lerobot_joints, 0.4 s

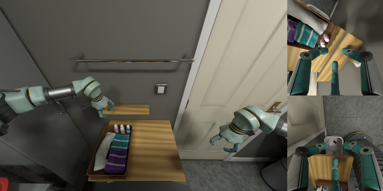R joints 80 79 -91 117 -128 93 42, 397 -424 183, 9 0 -100, -86 51 -8, 51, tips 0 -34 147, 29 17 146, -29 17 147. L joints 97 46 -100 101 -127 89 91, 574 248 260, 30 0 -95, 49 86 15, 42, tips 0 29 146, 25 -14 147, -25 -14 147. Torso joints 507. Base. Head 0 35. Camera 114 -1 709, 82 0 -58, 0 -100 0
{"right_j1.pos": 80.1, "right_j2.pos": 79.1, "right_j3.pos": -90.7, "right_j4.pos": 116.9, "right_j5.pos": -127.6, "right_j6.pos": 92.5, "right_j7.pos": 42.1, "right_grip.pos": 36, "right_thumb_x.pos": 0.0, "right_thumb_y.pos": -33.8, "right_thumb_z.pos": 146.6, "right_index_x.pos": 28.9, "right_index_y.pos": 16.8, "right_index_z.pos": 146.3, "right_middle_x.pos": -29.1, "right_middle_y.pos": 16.7, "right_middle_z.pos": 146.5, "left_j1.pos": 97.4, "left_j2.pos": 46.0, "left_j3.pos": -99.9, "left_j4.pos": 101.4, "left_j5.pos": -126.7, "left_j6.pos": 88.6, "left_j7.pos": 90.9, "left_grip.pos": 29, "left_thumb_x.pos": 0.0, "left_thumb_y.pos": 28.8, "left_thumb_z.pos": 146.3, "left_index_x.pos": 25.2, "left_index_y.pos": -14.4, "left_index_z.pos": 146.6, "left_middle_x.pos": -24.8, "left_middle_y.pos": -14.5, "left_middle_z.pos": 146.6, "t1.pos": 506.9, "forward.pos": 0.0, "left.pos": 0.0, "turn_left.pos": 0.0, "pan.pos": 0.0, "tilt.pos": 34.9}

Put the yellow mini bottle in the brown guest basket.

{"right_j1.pos": 80.1, "right_j2.pos": 79.1, "right_j3.pos": -90.7, "right_j4.pos": 117.0, "right_j5.pos": -127.6, "right_j6.pos": 92.5, "right_j7.pos": 42.1, "right_grip.pos": 36, "right_thumb_x.pos": 0.0, "right_thumb_y.pos": -34.0, "right_thumb_z.pos": 146.6, "right_index_x.pos": 29.2, "right_index_y.pos": 17.1, "right_index_z.pos": 146.3, "right_middle_x.pos": -29.1, "right_middle_y.pos": 17.0, "right_middle_z.pos": 146.3, "left_j1.pos": 97.9, "left_j2.pos": 40.3, "left_j3.pos": -98.9, "left_j4.pos": 87.1, "left_j5.pos": -123.0, "left_j6.pos": 88.2, "left_j7.pos": 81.9, "left_grip.pos": 29, "left_thumb_x.pos": 0.0, "left_thumb_y.pos": 28.1, "left_thumb_z.pos": 146.2, "left_index_x.pos": 24.7, "left_index_y.pos": -14.8, "left_index_z.pos": 146.7, "left_middle_x.pos": -24.7, "left_middle_y.pos": -14.5, "left_middle_z.pos": 146.7, "t1.pos": 506.9, "forward.pos": 0.0, "left.pos": 0.0, "turn_left.pos": 0.0, "pan.pos": -0.1, "tilt.pos": 34.9}
